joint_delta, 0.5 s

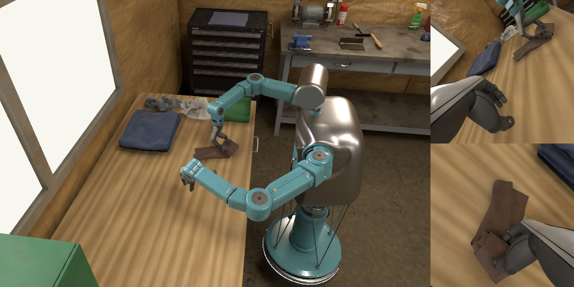R joints 103 26 -99 82 99 -85 61, 496 -116 853, -70 7 -71, 70 -7 -71, 24, tips 15 28 124, 21 66 126, 4 66 125. L joints 92 48 -76 79 99 -62 -29, 619 240 903, 0 0 -100, -57 82 0, 31, tips 15 -24 124, 21 -70 125, 4 -70 125. Torso joints 210. Base. Camera 355 1212 1979, 12 -76 -64, -99 -16 1

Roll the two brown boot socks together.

R542546464657347589615501t500500500i500500500m500501501 L501500500500500499500501t500500500m500501500 B500500500
